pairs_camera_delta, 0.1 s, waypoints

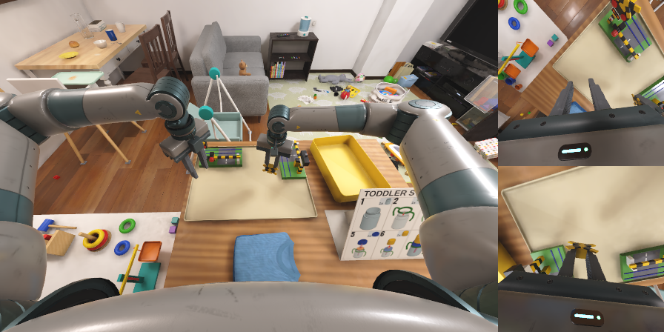R 96 7 731, 0 60 80, -94 -28 20, 23. L -168 12 563, 0 60 80, 56 -66 49, 39. Camera 696, 0 -60 -80

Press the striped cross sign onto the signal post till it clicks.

R: position x=+10 y=-37 z=-46 rotation rx=-0.4 ry=-20.6 rz=-27.5 grip=-23 | L: position x=+0 y=+0 z=+0 rotation rx=+0.6 ry=-0.4 rz=+0.4
